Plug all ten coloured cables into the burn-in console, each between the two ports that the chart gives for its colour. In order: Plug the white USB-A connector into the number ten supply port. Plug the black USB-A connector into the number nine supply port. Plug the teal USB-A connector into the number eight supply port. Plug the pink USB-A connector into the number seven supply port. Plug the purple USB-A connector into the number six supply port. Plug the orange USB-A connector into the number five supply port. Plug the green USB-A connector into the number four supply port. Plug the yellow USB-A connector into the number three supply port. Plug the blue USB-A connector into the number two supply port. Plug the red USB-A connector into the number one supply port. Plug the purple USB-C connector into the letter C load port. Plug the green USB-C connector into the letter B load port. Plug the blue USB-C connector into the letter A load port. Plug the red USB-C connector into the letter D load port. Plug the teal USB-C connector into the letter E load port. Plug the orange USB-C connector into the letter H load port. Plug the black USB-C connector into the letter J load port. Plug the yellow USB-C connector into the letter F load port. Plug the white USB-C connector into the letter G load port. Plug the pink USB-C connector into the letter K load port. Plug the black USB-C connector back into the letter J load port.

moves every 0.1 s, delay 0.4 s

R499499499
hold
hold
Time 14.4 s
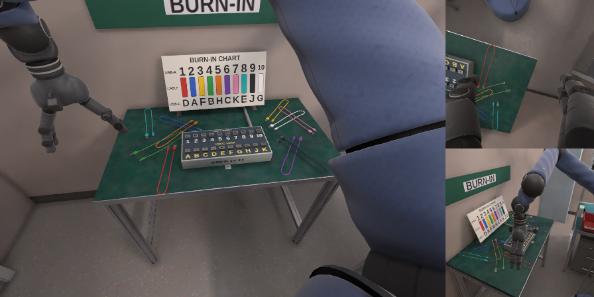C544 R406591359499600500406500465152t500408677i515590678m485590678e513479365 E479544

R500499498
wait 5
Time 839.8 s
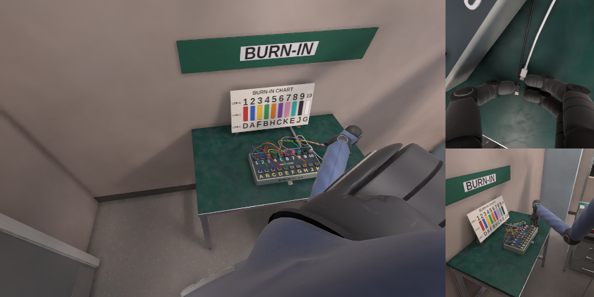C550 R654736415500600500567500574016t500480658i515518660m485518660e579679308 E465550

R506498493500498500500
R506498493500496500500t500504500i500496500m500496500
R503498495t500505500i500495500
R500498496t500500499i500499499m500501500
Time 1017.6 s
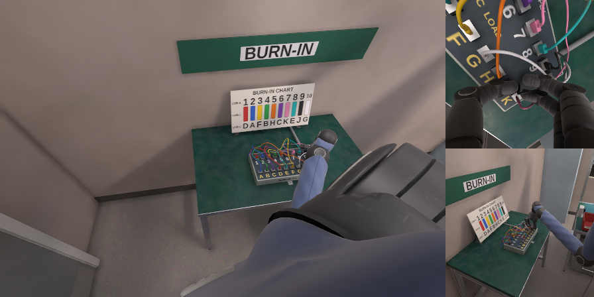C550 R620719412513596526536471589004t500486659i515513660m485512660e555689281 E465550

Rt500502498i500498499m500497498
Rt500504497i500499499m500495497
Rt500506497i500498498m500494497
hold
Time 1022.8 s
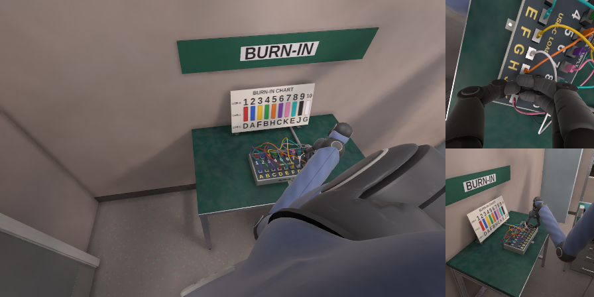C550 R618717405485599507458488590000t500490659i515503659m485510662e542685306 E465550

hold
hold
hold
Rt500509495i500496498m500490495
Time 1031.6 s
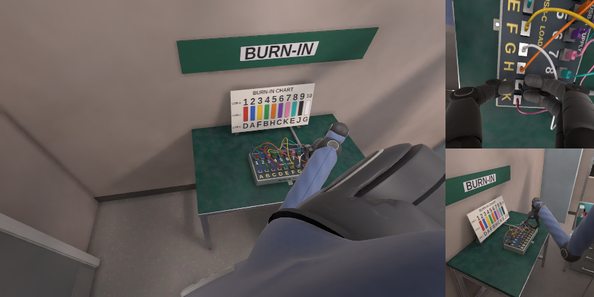C550 R618718406491599506487493599015t500480659i515518660m485518660e548686300 E465550

R499495500499514498500
R499496499499512498500
R498497500499510498500
R499498499499506499500
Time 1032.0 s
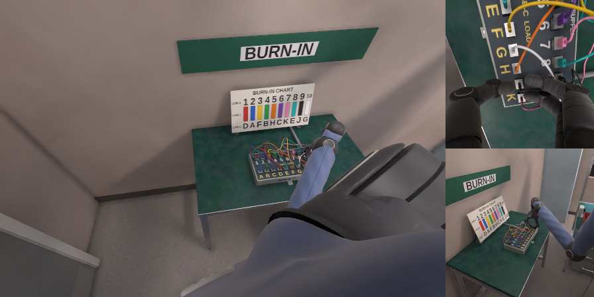C550 R618717407497600505512495599015t500480659i515518660m485518660e556687294 E465550

R500498499500503500500
hold
hold
R499498499500500500500t500504500i500496500m500496500
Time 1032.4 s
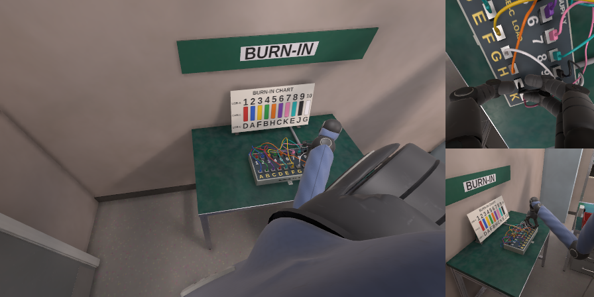C550 R618716407501600503526497596015t500480659i515518660m485518660e562687291 E465550

Rt500505500i500495500
Ri500495500m500495500
Rt500504500i500495500m500495500
Rt500503500i500495500m500495500
Rt500504500i500495500m500495500
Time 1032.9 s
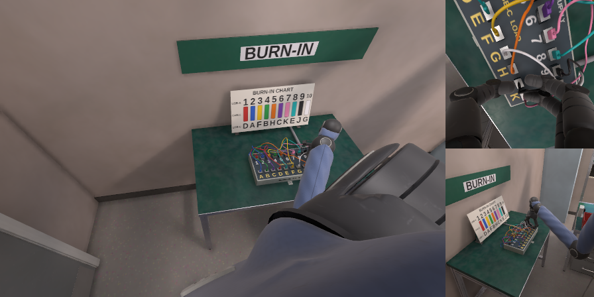C550 R618716407501600503527497596012t500482659i515516660m485516660e562687291 E465550

Rt500504500i500495500m500495500
Rt500504500i500495500m500495500
Rt500504500i500494500m500495500
Rt500505500m500495500
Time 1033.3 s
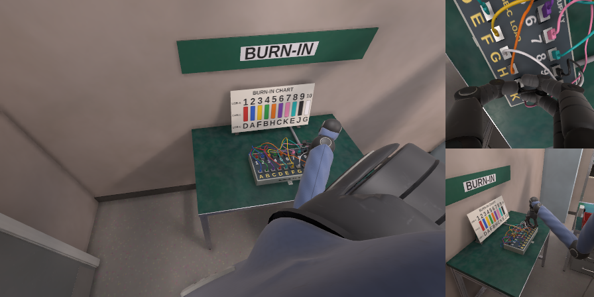C550 R618716407501600503527497596001t500487659i515510660m485511660e562687292 E465550

Rt500505499
Rt500502498m500497498
Rt500504497i500496498m500495497
Rt500506495i500494496m500494496
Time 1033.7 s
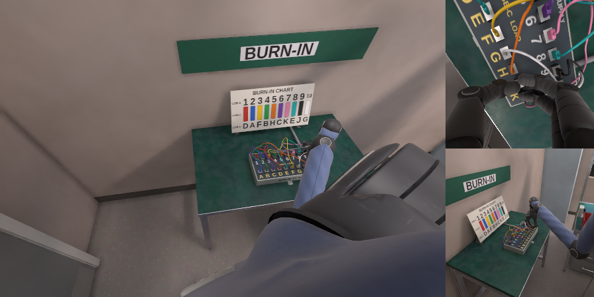C550 R618716407501600503527497596000t500490660i515505661m485507661e562687292 E465550

Rm500493496
Rt500507496
Rm500494497
hold
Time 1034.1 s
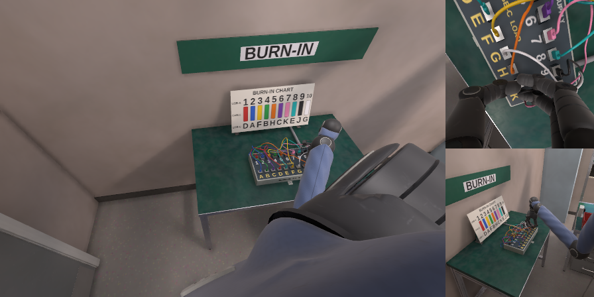C550 R618716407501600503527497596000t500491659i515503661m485506661e562687292 E465550

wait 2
R500499499
R499499500
R499499500
R500500499
R500500499
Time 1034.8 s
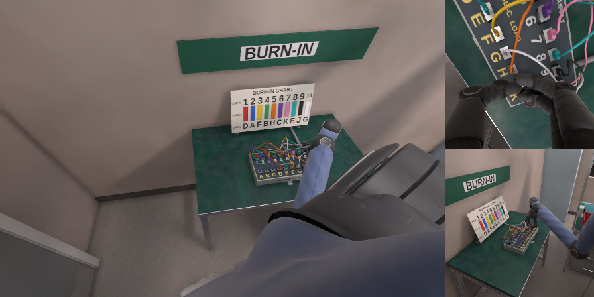C550 R618716407501600503527497596000t500492659i515503660m485506660e562687292 E465550

R500500499
R500500499
R500501499
R499501499
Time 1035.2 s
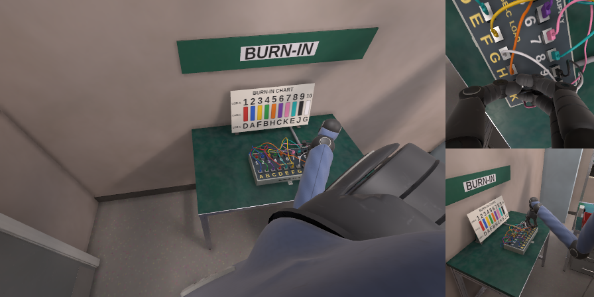C550 R618717407501600503527497596000t500492659i515503660m485506660e562687292 E465550

hold
hold
hold
R500501498
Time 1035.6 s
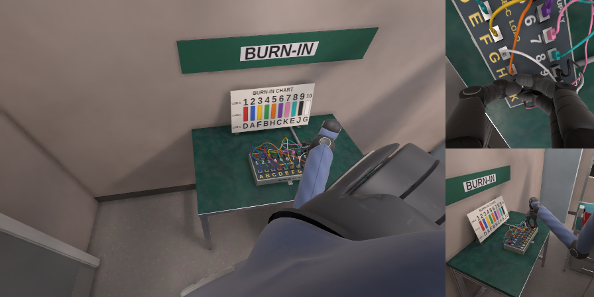C550 R618717408501600503527497596000t500492658i515503660m485505660e562687292 E465550

hold
R500502498
hold
R500503498
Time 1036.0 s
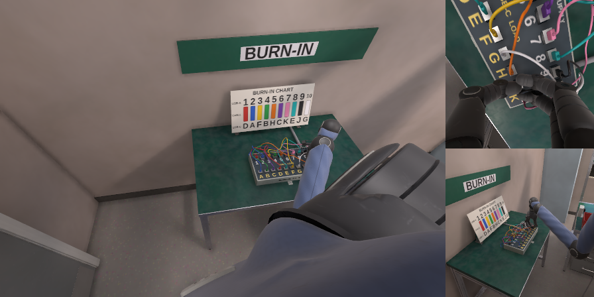C550 R618717408501600503527497596000t500492658i515503660m485505660e562687292 E465550

hold
R500504499
hold
R500505498
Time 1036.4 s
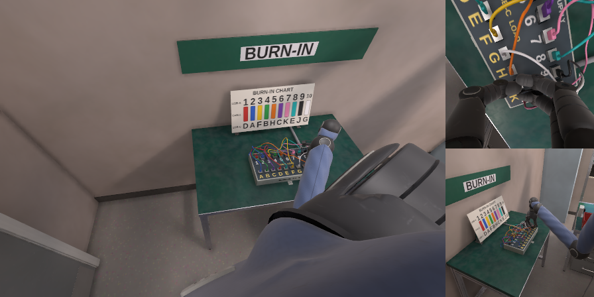C550 R618717408501600503527496596000t500492658i515503660m485505660e562687292 E465550

hold
R500506498500500500500t500505498
hold
hold
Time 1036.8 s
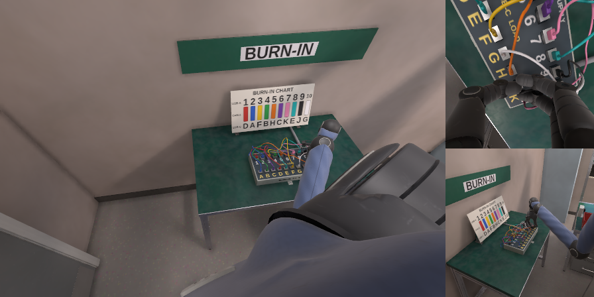C550 R618717408501600503527496596000t500492658i515502660m485506659e562687292 E465550

R500505498
hold
hold
R500503498t500509496i500493496m500492497
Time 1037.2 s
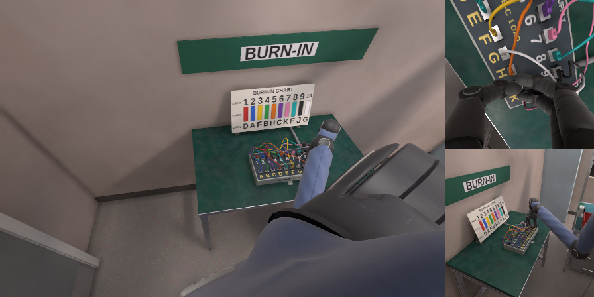C550 R618718408502600503527496596000t500492657i515502659m485505659e563687292 E465550

R500501498t500513493i500490494m500488495
R500499498t500514492i500489493m500488494
R500498498
R500497498i500490494
R500496498t500513492
Rt500507495i500497497m500494496
Rt500495499i500509499m500505499
Rt500487500i500514500m500513500
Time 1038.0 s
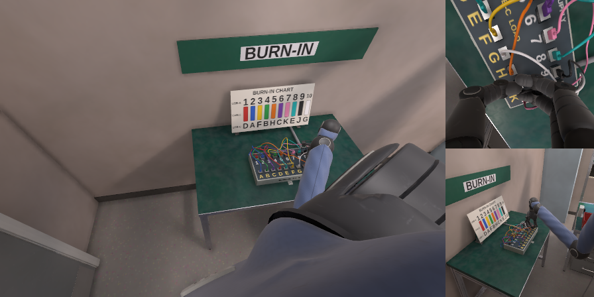C550 R618717407501600503527497596000t500493658i515501659m485505659e562687291 E465550

R500498499t500485502i500511501m500515501
Rt500487502i500511502m500512502
Rt500495501i500507501m500505501
Rt500500499m500501500
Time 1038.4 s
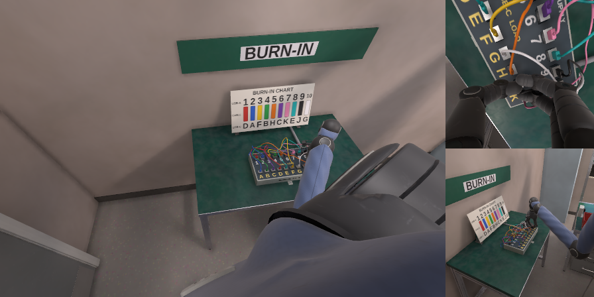C550 R618717407501600503527497596000t500491657i515505658m485507659e562687291 E465550

Rt500502500
hold
hold
hold
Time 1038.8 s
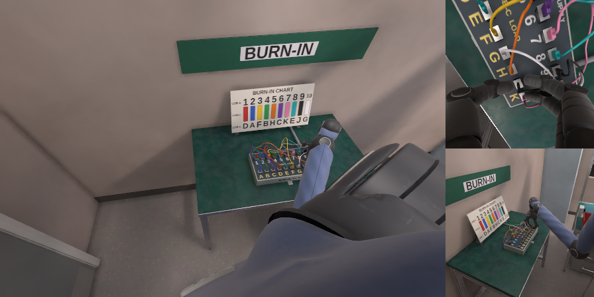C550 R618717407501600503527497596020t500477659i515518660m485520660e562687292 E465550

R499496499
R499494499
R499490499
R499485498501500499500
R499479498503500498500
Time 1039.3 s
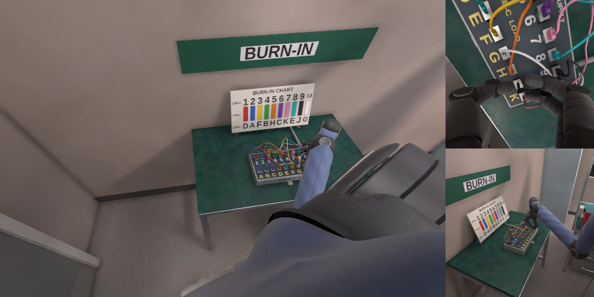C550 R618716407501600503527497596019t500479659i515519660m485520660e562687292 E465550

R499476498504501497500
R499472498505506494500
R499471498506510490500t500496500i500504500m500504500
R499478498509510489500t500494500i500506500m500505500e530498472
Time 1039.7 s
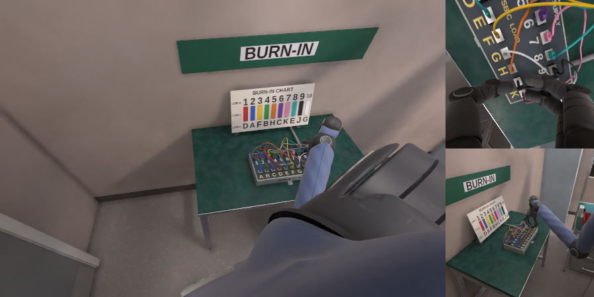C550 R617711407503600505527494596019t500479659i515519660m485520660e563687291 E465550

R500486497512508489500m500505500e526498466
R499489497514507489500e532496461
R498490497515506489500
R498492496514504492500
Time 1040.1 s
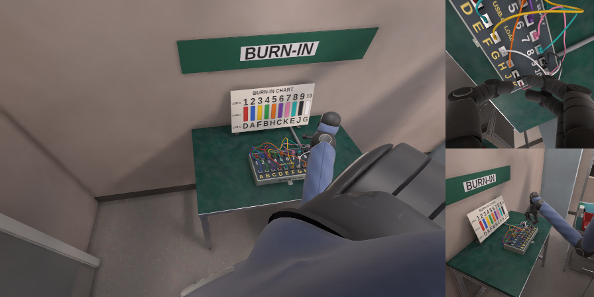C550 R617700408517598514536481591024t500476659i515522660m485523660e574687282 E465550

R500494495513501495500
R499494496513500496500
R498495496513499496500
R499494495513499496500
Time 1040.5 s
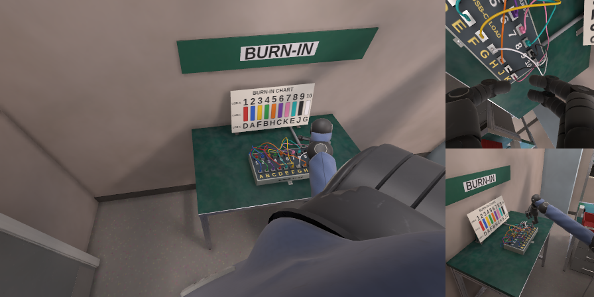C550 R617696407534589530539458582030t500473659i515525660m485526660e592682265 E465550

R500494495513500496500e541477472
R500494495513500496500e554467475
R500496492517496499500e524478459
R498497489522492502500e486495438
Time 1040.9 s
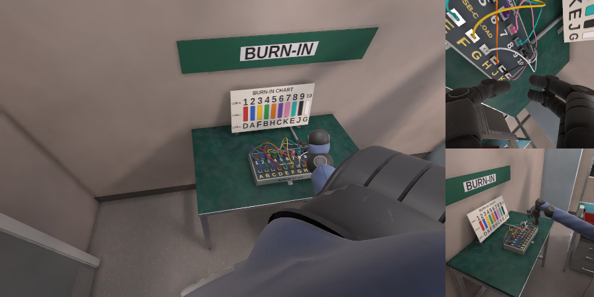C550 R617695406539580545536442573030t500473659i515525660m485526660e604677251 E465550

R495497486525490503500e471499430
R495496486526489506500e485487435
R498497487524486511500e499477443
R500499487521483516500e510472453
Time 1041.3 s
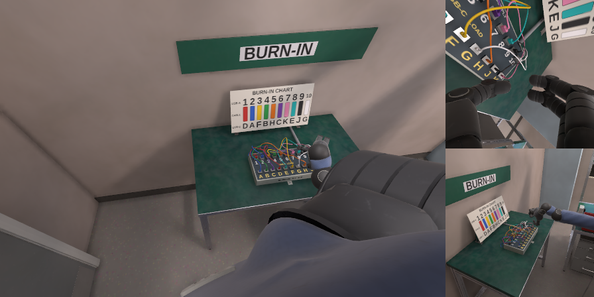C550 R616693404538566565532425558030t500473659i515525660m485526660e618665235 E465550

R501500486518482521500e522467465
R500500484514480528500e524470477
R499500482509480534500e509487488
R497499479500485540500e506493496
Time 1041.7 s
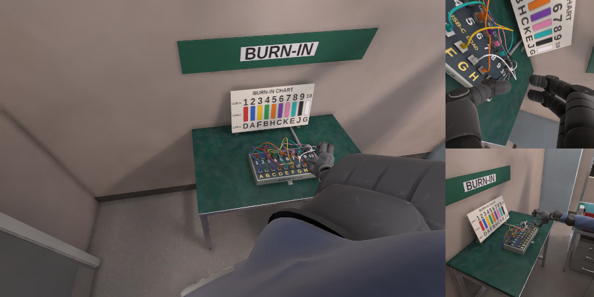C550 R615691400516544589535414536030t500473659i515525660m485526660e616658212 E465550

R495498477492491543500e510492499
R494497474486503541500e498495491
R492499471481514537500
R488498466482522529500
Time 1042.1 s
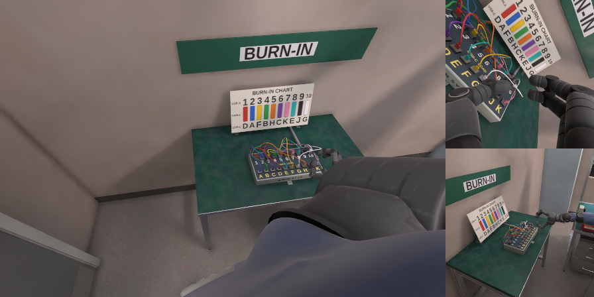C550 R613691393477530593564433538030t500473659i515525660m485526660e619651204 E465550

R487498464485525521500
R488499466490518513500
R490501471495509506500
R494502480
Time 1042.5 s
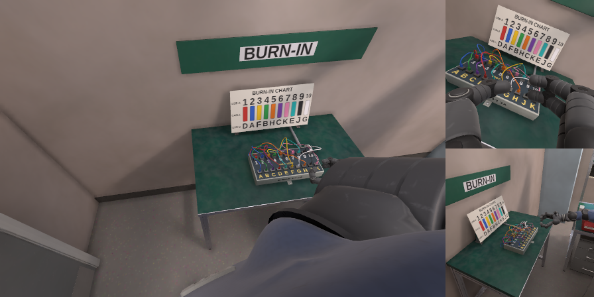C550 R610691380475536590594486532030t500473659i515525660m485526660e610651194 E465550

R497501488
R498500495
hold
R497499500
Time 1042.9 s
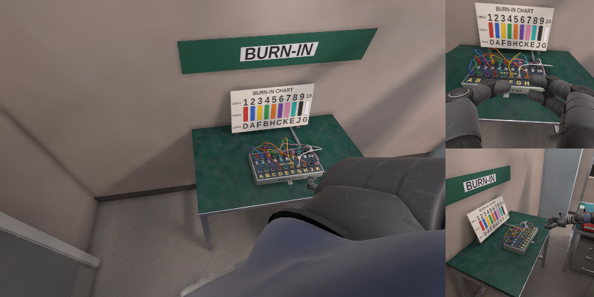C550 R607691368486542590599500515030t500473659i515525660m485526660e597650183 E465550

hold
hold
hold
hold
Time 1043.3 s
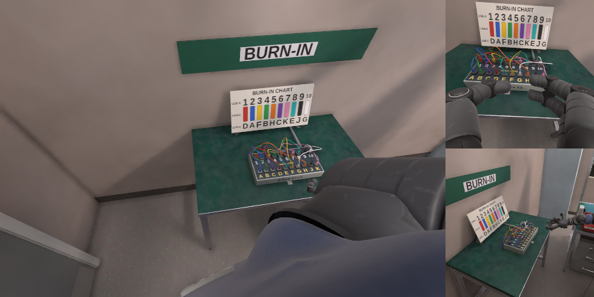C550 R606691366486542589599500516030t500473659i515525660m485526660e595649181 E465550

R498500502
hold
hold
R498499500
hold
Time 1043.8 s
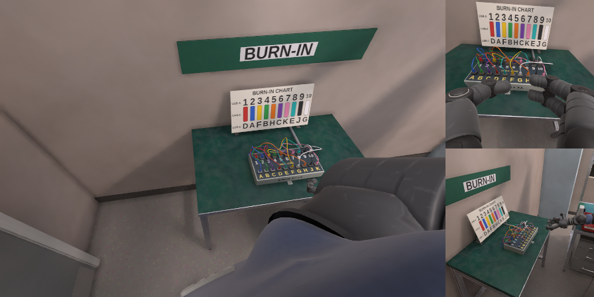C550 R606691367486542589599500516030t500473659i515525660m485526660e596649182 E465550

hold
hold
hold
hold
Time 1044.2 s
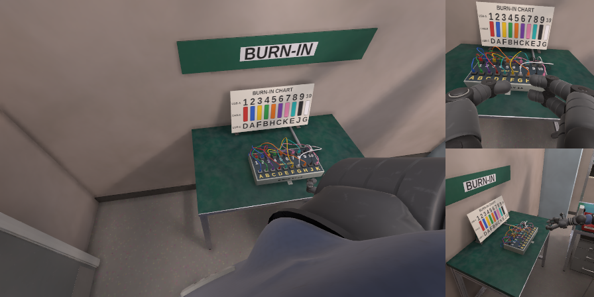C550 R606691367486542589599500516030t500473659i515525660m485526660e595649182 E465550

hold
hold
hold
hold
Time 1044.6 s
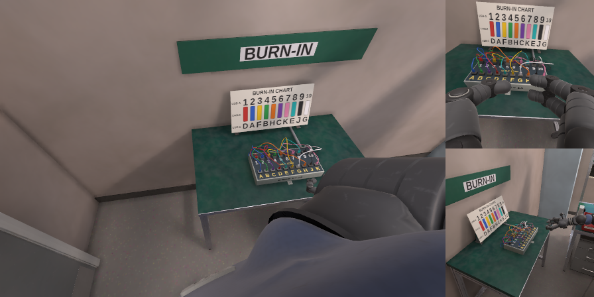C550 R606691367486542589599500516030t500473659i515525660m485526660e595649182 E465550

done
